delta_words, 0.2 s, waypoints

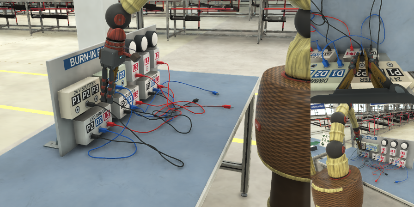R -176 384 1134, -20 98 8, -37 0 -93, 14. Camera 558, -1 35 94, 100 4 0

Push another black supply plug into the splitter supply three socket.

R left 2 away 1 tipaway 0 close 14
